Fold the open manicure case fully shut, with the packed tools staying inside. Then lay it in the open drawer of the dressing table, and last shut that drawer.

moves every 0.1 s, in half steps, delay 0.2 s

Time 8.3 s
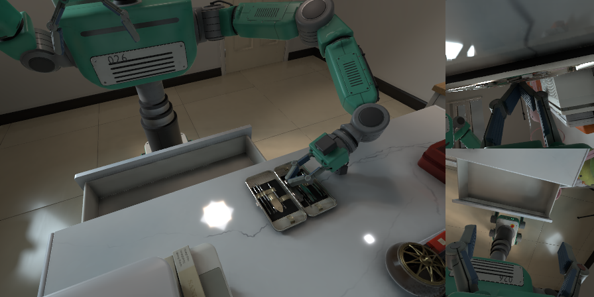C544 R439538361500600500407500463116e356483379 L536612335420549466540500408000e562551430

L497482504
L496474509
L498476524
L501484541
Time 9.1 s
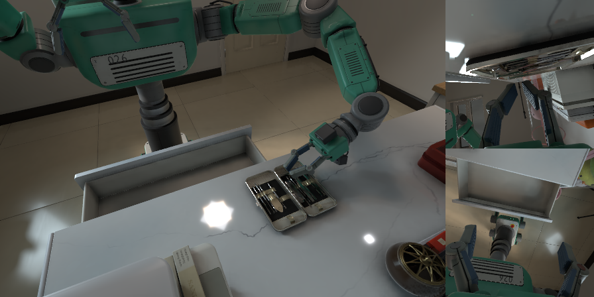C544 R439538361500600500407500463116e356483379 L537608342420549466540500408012e567545438

L501494527
L498494510
L498496502
hold
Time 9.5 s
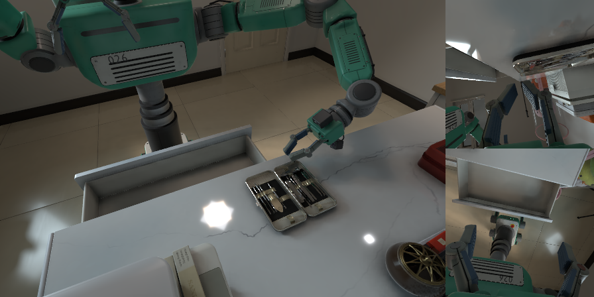C544 R439538361500600500407500463116e356483379 L539607354420549465540500408012e571543448

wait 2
L498506500498500498500
L498516500
L496526499
L496526499
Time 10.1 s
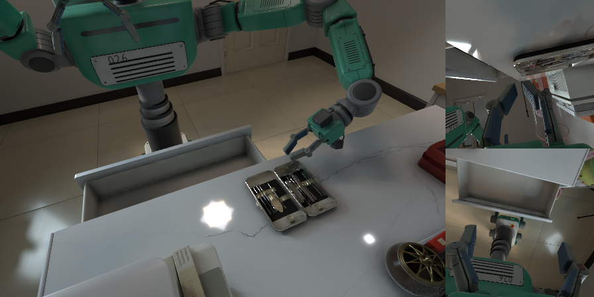C544 R439538361500600500407500463116e356483379 L539608354420550465540500408012e571543448

L498522502
L498512502
L498504502
hold
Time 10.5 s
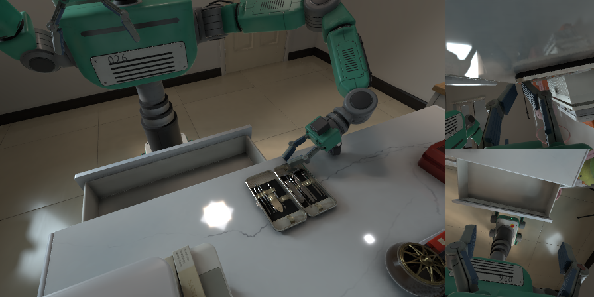C544 R439538361500600500407500463116e356483379 L539614353420550465540500408012e571546446

hold
L498496502500500498488
hold
hold
hold
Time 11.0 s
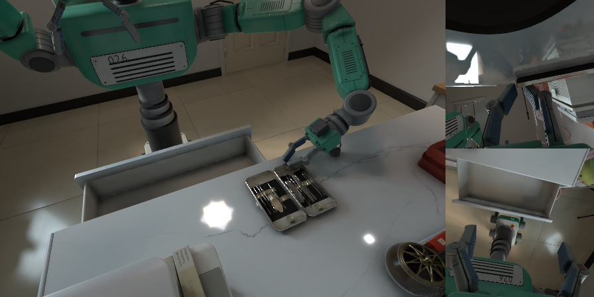C544 R439538361500600500407500463116e356483379 L539614353421550465540499408012e571546446

hold
hold
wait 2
L498498500e504518503
Le508532510
